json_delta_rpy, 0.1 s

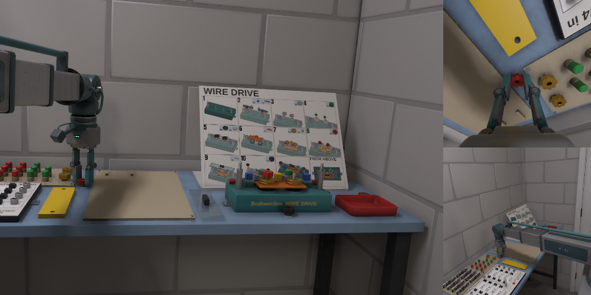R 753 -194 17, 0 0 -100, 50 86 0, 23. Base. Camera -416 -306 331, 96 -20 -19, -19 -98 6

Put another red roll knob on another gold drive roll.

{"arm": {"position": {"x": 0.0, "y": 0.0, "z": 8.8}, "rotation": {"roll": 0.0, "pitch": 0.0, "yaw": 1.0}, "grip": 0.18}}
